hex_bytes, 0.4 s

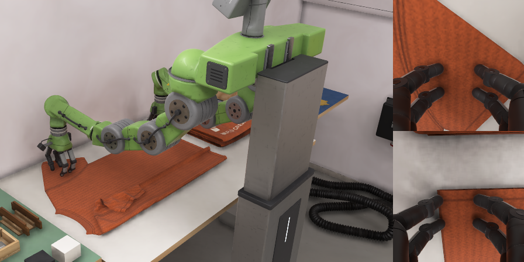R -102 960 1916, 0 100 0, 78 0 -62, 39, tips 19 -27 147, 18 28 147, -18 28 147, -18 -27 146. L -450 960 1565, 0 100 0, -78 0 62, 39, tips 18 28 147, 18 -28 147, -18 -27 146, -18 28 147. Base. Camera 1776, 3 44 90, 100 -6 0

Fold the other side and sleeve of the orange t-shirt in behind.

80584E801800800800CFB80084C8008007B87F88007BE7F880083F7FF8027B27F8800800800D178007A57FF8008457FE8008457FF8007BB7FE800800800
